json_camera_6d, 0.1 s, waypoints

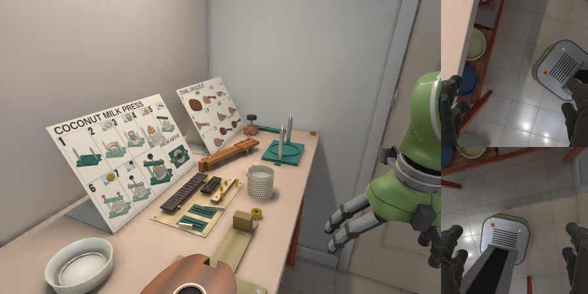R 553 51 648, -15 92 37, 57 -23 79, 126, tips 18 -74 147, 18 74 147, -18 74 147, -18 -74 147. L 261 158 408, 5 80 60, 98 7 -17, 126, tips 18 74 147, 18 -74 147, -18 -74 147, -18 74 147. Base. Camera 440, -1 -92 -40
{"right": {"position": [0.553, 0.051, 0.648], "rotation": [-0.810, -0.330, 0.484, 0.566, -0.228, 0.792], "gripper": 0.126, "thumb": [0.018, -0.074, 0.147], "index": [0.018, 0.074, 0.147], "middle": [-0.018, 0.074, 0.147], "ring": [-0.018, -0.074, 0.147]}, "left": {"position": [0.261, 0.158, 0.408], "rotation": [0.184, -0.597, 0.781, 0.982, 0.074, -0.175], "gripper": 0.126, "thumb": [0.018, 0.074, 0.147], "index": [0.018, -0.074, 0.147], "middle": [-0.018, -0.074, 0.147], "ring": [-0.018, 0.074, 0.147]}, "base": [0.000, 0.000, 0.000]}

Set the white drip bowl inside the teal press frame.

{"right": {"position": [0.552, 0.051, 0.649], "rotation": [-0.811, -0.327, 0.486, 0.567, -0.229, 0.792], "gripper": 0.126, "thumb": [0.018, -0.074, 0.147], "index": [0.018, 0.074, 0.147], "middle": [-0.018, 0.074, 0.147], "ring": [-0.018, -0.074, 0.147]}, "left": {"position": [0.260, 0.159, 0.409], "rotation": [0.184, -0.596, 0.782, 0.982, 0.071, -0.176], "gripper": 0.126, "thumb": [0.018, 0.074, 0.147], "index": [0.018, -0.074, 0.147], "middle": [-0.018, -0.074, 0.147], "ring": [-0.018, 0.074, 0.147]}, "base": [0.041, 0.005, 0.046]}
